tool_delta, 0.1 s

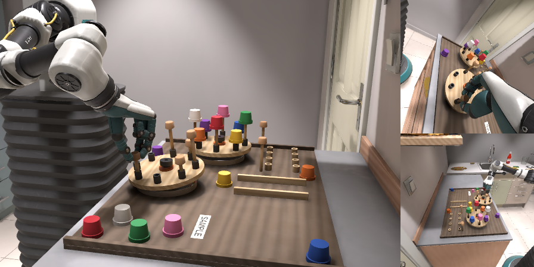R -131 254 777, 11 99 5, 66 -11 75, 11, tips 15 31 124, 23 58 124, 7 57 125, -10 43 56, -22 42 51. Base. Camera 350, 0 26 96, 100 0 0

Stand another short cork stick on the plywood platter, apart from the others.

R501500509500501500489t502518494i499494498m499492497r500499499l501500500 B500500500
